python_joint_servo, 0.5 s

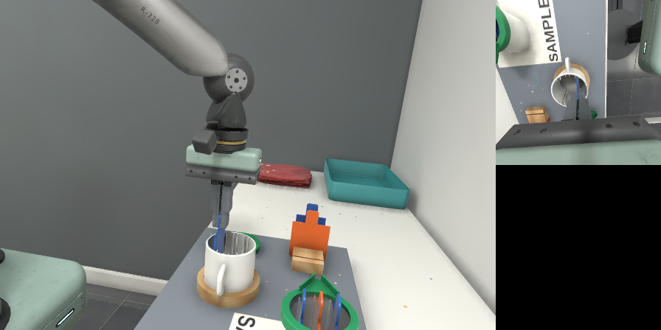R joints -34 5 -5 119 0 55 -61, 380 191 975, 0 0 -100, -100 0 0, 2. Torso joints 448. Camera 495 -297 1200, -15 96 -25, 98 17 8
arm.servo_j([-0.593, 0.093, -0.084, 2.084, 0.007, 0.967, -1.062])
arm.gripper.move(0.002)
torso.move(0.448)

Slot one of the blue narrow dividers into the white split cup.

arm.servo_j([-0.589, 0.130, -0.081, 2.120, 0.011, 0.894, -1.066])
arm.gripper.move(0.017)
